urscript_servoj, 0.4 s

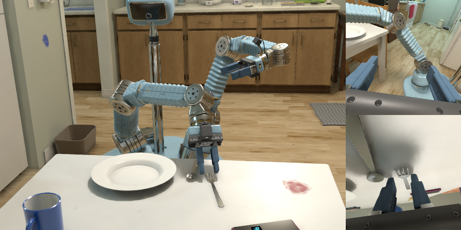R joints 11 31 33 66 -70 66 55, 705 -309 27, 60 -34 -73, 49 87 0, 30. L joints -17 1 -12 94 56 102 82, 351 89 174, -32 -92 -23, -94 34 -4, 94. Torso joints 196. Camera 1549 -1012 562, -78 54 -32, 58 81 -3
servoj([0.1859, 0.5481, 0.5749, 1.1436, -1.2161, 1.1503, 0.9554]) # right
rq_move(174) # right
servoj([-0.2915, 0.0180, -0.2075, 1.6351, 0.9714, 1.7800, 1.4281]) # left
rq_move(0) # left
set_torso([0.196])

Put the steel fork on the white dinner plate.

servoj([0.2083, 0.5519, 0.5939, 1.1739, -1.2362, 1.1372, 0.9803]) # right
servoj([-0.2917, 0.0183, -0.2073, 1.6335, 0.9718, 1.7803, 1.4296]) # left
